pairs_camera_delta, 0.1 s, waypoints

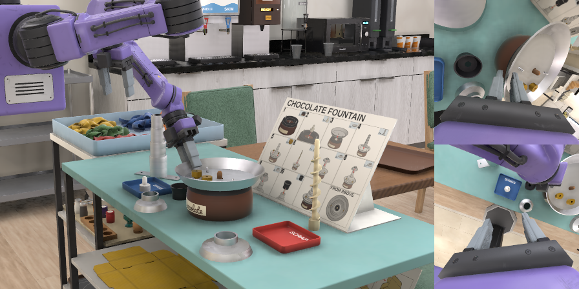R -266 -146 1619, 10 91 40, 89 10 -45, 64. L -66 56 1648, 37 91 -20, 57 -39 -73, 19. Base. Camera 537, 0 -97 -23

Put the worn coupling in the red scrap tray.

R: position x=+0 y=-1 z=+1 rotation rx=+0.1 ry=+0.0 rz=+0.1 | L: position x=+0 y=+0 z=+0 rotation rx=-0.1 ry=+0.0 rz=-0.3 grip=-19 | base forward=+0 left=+0 turn_left=+0.0
